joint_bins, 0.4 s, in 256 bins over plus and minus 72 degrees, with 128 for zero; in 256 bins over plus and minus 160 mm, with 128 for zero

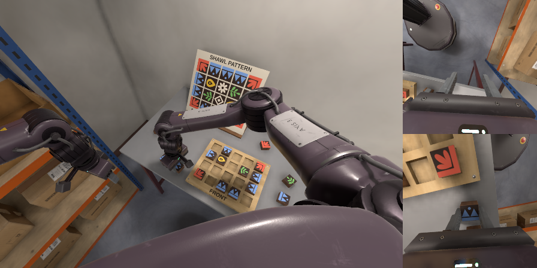R joints 73 8 -106 72 -67 -11 118, 461 -7 825, 0 -1 -100, -58 82 0, 39. L joints 88 55 -104 108 -75 -6 106, 434 244 943, 0 0 -100, 59 80 0, 60. Torso joints 815. Base. Camera 127 -19 1516, 56 -17 -81, -28 -96 0

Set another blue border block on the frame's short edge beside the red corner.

134 135 132 140 121 129 132 67 128 128 128 128 128 128 128 139 129 128 128 128
